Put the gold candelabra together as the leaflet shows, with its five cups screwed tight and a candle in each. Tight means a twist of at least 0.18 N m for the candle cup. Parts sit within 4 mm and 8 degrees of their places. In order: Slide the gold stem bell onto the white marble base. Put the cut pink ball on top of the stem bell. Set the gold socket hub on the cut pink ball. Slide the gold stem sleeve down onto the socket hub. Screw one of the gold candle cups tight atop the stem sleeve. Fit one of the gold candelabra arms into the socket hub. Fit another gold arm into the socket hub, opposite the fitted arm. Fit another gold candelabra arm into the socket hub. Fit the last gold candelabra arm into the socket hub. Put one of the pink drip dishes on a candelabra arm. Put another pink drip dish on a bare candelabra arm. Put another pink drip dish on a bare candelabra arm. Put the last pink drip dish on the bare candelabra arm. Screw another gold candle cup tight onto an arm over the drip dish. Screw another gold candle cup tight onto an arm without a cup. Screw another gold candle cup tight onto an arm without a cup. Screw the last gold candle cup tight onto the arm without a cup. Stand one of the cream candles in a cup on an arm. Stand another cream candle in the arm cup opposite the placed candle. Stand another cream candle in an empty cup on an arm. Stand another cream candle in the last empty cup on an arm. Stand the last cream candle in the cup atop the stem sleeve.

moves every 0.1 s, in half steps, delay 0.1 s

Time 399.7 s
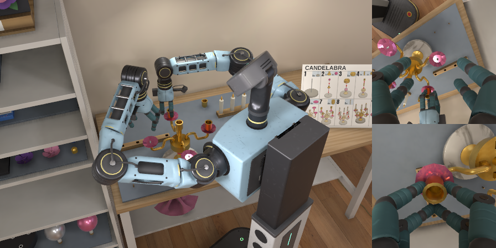C543 R468767559500600497500497400022t519482630i519520631m481505627r481495626e544713568 L452731503503599510403500524065t518540631i519459631m481460631r481540631e436705428

R505500514499562498500e500496500
R503498508500530500500
R501498504500510500500
hold
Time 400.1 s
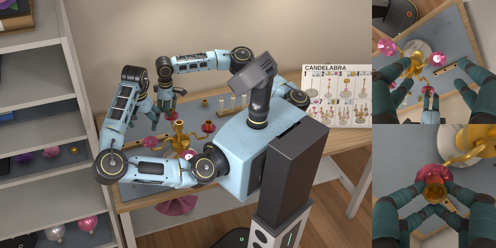C543 R469767560500600497466497406022t519483630i519521631m481505627r481495626e545712569 L452731502503599510403500524065t518540631i519459631m481460631r481540631e436705428

hold
R503498508500532500500
R507498512500564500500
R509498516502588499500e508492504
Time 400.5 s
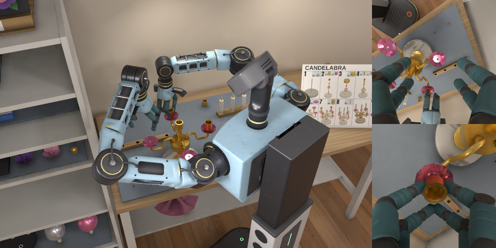C543 R469767561500600497455497411022t519483630i519521631m481505627r481495626e545712569 L452731503503599510403500524065t518540631i519459631m481460631r481540631e436705428

R511498514502590499500e508488504
R508498511502564499500
R504498509500532500500
hold
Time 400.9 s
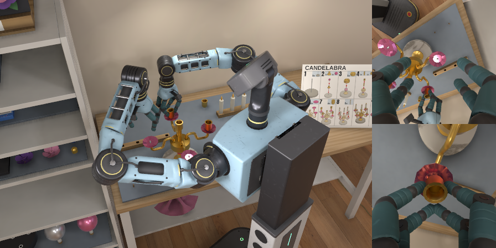C543 R470767562500600498420499441022t519483629i519521631m481505627r481495626e547711570 L452731502503599510403500524065t518540631i519459631m481460631r481540631e436705428

hold
hold
R503500500
hold
Rt499524489i501459475m500475482
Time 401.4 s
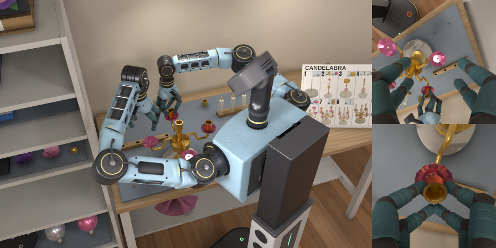C543 R470767562500600498418498442022t519482629i519520631m481505627r481495626e547711570 L452731502503599510403500524065t518540631i519459631m481460631r481540631e436705428

hold
R503500500500500500500
hold
Rm500476482r500524483
hold
Rt500517493i500469485m500483489r500517489
R501498504500496500500t500505498i500490497m500497497r500503497
R500498507500492500500t500499500i500501500m500505500r500495500
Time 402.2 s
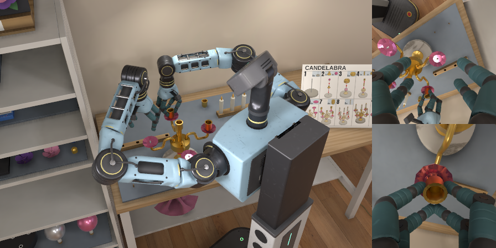C543 R470767562500600497418499443022t519482630i519521631m481505627r481495627e547710570 L452731503503599510403500524065t518540631i519459631m481460631r481540631e436705428

R499498506501486502500t500497500i500503500m500507500r500493500
R499498506501484502500t500495500i500505499m500510501r500490501
R501498504500486500500t500492501i500505499m500515503r500485503
R502496503500490500500t500494501m500514504r500486504
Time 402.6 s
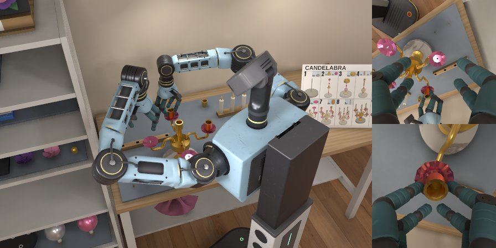C543 R470767563500600498422498437032t519478630i519526631m481513627r481487627e546711570 L451731503503599510403501524065t518540631i519459631m481460631r481540631e436705428

R504496502500494500500t500498501i500502500r500489503
Ri500498500m500506502
Rr500497501
Rr500498501
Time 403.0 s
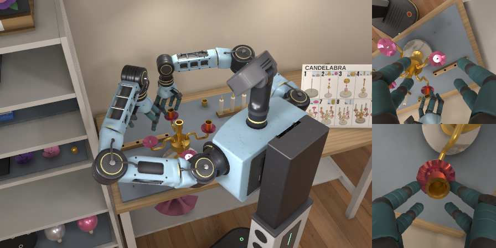C543 R470766564500600498425499434037t519474631i519527631m481525631r481475630e546711570 L452731503503599510403500524065t518540631i519459631m481460631r481540631e436705428

hold
Rt500507500i500501500m500494500r500506500
R502500496t500503499i500496499m500495499r500504499
R500500493500502500500t500510497i500482496m500482495r500517495
Rt500520492i500466486m500469486r500531486
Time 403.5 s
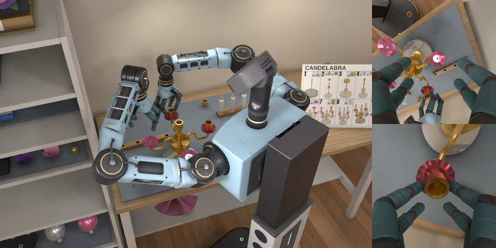C543 R469767563500600498425499434031t519479630i519526630m481522631r481478630e546711569 L452731503503599510403500524065t518540631i519459631m481460631r481540631e436705428

R502500496500504500500t500525489i500461480m500464480r500536480
R504500499498504501500t500525489i500465481m500475485r500526485
R506500498498512501500t500526488i500464480m500479487r500521487
R510500500500536500500t500526488
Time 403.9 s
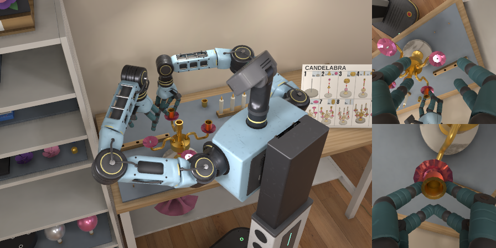C543 R469767563500600497423498436022t519481630i519519630m481505625r481495625e546711569 L451731503503599510403501524065t518540631i519459631m481460631r481540631e436705428

R511500502502554499500
R510502500502546499500r500521487
hold
hold
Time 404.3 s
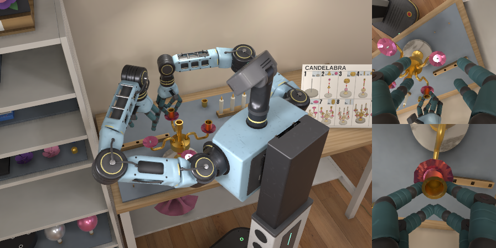C543 R470767564500600498409499458022t518482629i519520630m481505625r481495625e547711570 L452731503503599510403500524065t518540631i519459631m481460631r481540631e436705428

hold
R503498498500500500500
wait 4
R503498500
Rr500520487
Ri500463479m500480486r500520486
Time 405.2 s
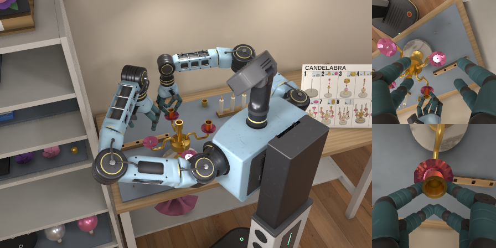C543 R470766564500600498409499458021t519482629i519520630m481505625r481495625e547711570 L452731503503599510403500524065t518540631i519459631m481460631r481540631e436705428

R503500498
Rt500516494i500474489m500488492r500512492
R503502498498498501500t500504499i500494498m500499498r500500498
R502504496498496501500t500499500i500502500m500505500r500495500
R501504494498490501500t500497500i500503500m500507501r500493501
R501502494500482500500t500496500i500504500m500507501r500493501
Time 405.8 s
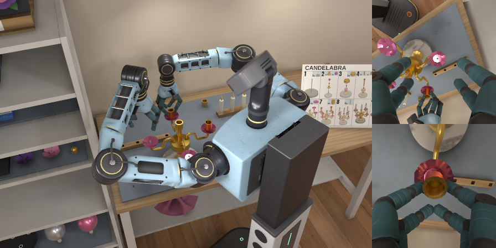C543 R470767564500600497410499457026t518480630i519522630m481507625r481492625e547711570 L452731503503599510403500524065t518540631i519459631m481460631r481540631e436705428

R500498493501470502500r500496501
R500498493501464502500t500498500m500502501
R499498496500474500500i500499500m500503501r500497501
Rt500499501i500499500m500509503r500492503
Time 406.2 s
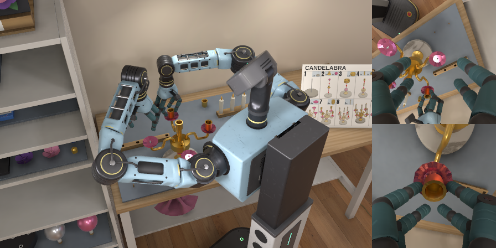C543 R470767562500600497419498442032t518477630i519525630m481513626r481487626e547712570 L451731503503599510403500524065t518540631i519459631m481460631r481540631e436705428

R502498499t500499501m500511504r500490504
Rt500499501i500501501r500491504
Rm500506502r500493502
Rt500507500i500493500m500498501r500504501
